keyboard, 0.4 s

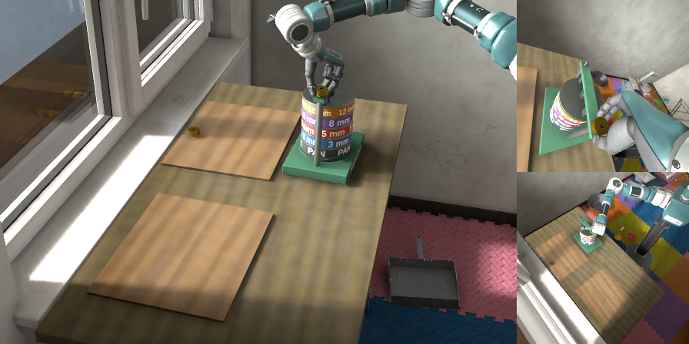R 160 793 1637, 0 100 0, 81 0 58, 30, tips 12 22 125, 23 68 125, 5 67 126, -10 43 56, -22 42 51. Base. Camera 1052, 0 54 84, 100 0 0

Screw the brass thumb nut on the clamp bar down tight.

> d1 f1 q31 z12 thumb 1 -5 0 index 0 7 0 middle 1 8 -1 ring 0 -2 4 little 0 -1 2
